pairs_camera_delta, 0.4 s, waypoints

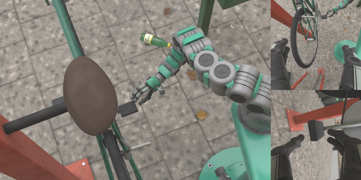R 14 54 1885, -68 73 7, -42 -32 -85, 55, tips 0 -37 146, 12 36 147, -12 36 147. L 186 266 1032, -37 -4 93, 90 -24 35, 126, tips 0 75 145, 12 -74 147, -12 -74 147. Camera 2278, -6 -39 -92

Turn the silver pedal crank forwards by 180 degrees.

R: position x=-24 y=+27 z=+3 rotation rx=+0.0 ry=+0.0 rz=+0.0 grip=-15 thumb thumb_x=+0 thumb_y=+8 thumb_z=+0 index index_x=+0 index_y=-8 index_z=+0 middle middle_x=+0 middle_y=-9 middle_z=+0 | L: position x=+0 y=+0 z=+0
